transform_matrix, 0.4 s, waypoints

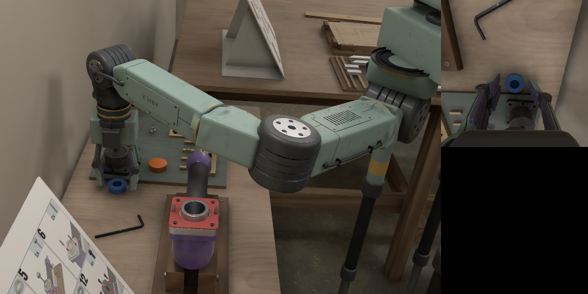R 754 -140 32, 0 0 -100, 94 -34 0, 55. Camera 898 758 666, -32 -79 -52, -94 34 6
matrix: 0.338 0.941 0.001 0.754 0.941 -0.338 -0.002 -0.140 -0.001 0.001 -1.000 0.032; gripper: 0.055

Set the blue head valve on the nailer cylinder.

matrix: 0.339 0.941 0.001 0.754 0.941 -0.339 -0.002 -0.141 -0.001 0.002 -1.000 0.026
